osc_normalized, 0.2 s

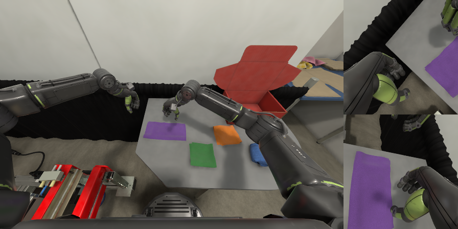R 523 1 876, -6 -8 -99, 58 81 -10, 43, tips 15 18 124, 21 76 125, 3 76 125, -13 76 122, -27 78 110. L 550 212 909, -23 -1 -97, -92 33 21, 30, tips 15 -24 124, 21 -69 125, 4 -69 125, -13 -69 122, -27 -72 109. Base. Head 0 48. Camera 103 1 1360, 67 0 -74, 0 -100 0

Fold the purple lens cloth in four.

[-0.038, 0.054, -0.033, 0.032, -0.019, 0.184, 0.09, 0.000, 0.000, 0.000, 0.000, 0.000, 0.000, 0.000, 0.000, 0.000, 0.000, 0.000, 0.000, 0.000, 0.000, 0.000, 0.000, 0.000, 0.000, 0.000, 0.000, 0.000, 0.38, 0.000, 0.000, 0.000, 0.000, 0.000, 0.000, 0.000, 0.000, 0.000, 0.000, 0.000, 0.000, 0.000, 0.000, 0.000, 0.000, 0.000, 0.000, 0.000, 0.000]
